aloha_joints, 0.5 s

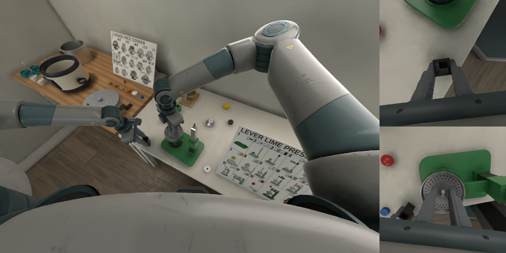R joints 94 0 -111 106 -92 70 151, 447 100 145, -1 -2 -100, -71 -70 2, 24. L joints 78 63 -115 125 -114 50 -11, 433 273 39, 5 -26 -97, -98 -20 0, 31. Torso joints 774. Base. Camera 125 6 705, 53 2 -85, 4 -100 0
[1.361, 1.092, -2.014, 2.177, -1.992, 0.872, -0.186, 0.24, 1.637, 0.001, -1.929, 1.851, -1.600, 1.224, 2.636, 0.19, 0.774, 0.000, 0.000, 0.000]

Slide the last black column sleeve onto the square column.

[1.501, 1.080, -1.982, 2.256, -1.849, 0.981, -0.221, 0.16, 1.700, 0.074, -1.879, 1.880, -1.530, 1.257, 2.491, 0.19, 0.774, 0.000, 0.000, 0.000]
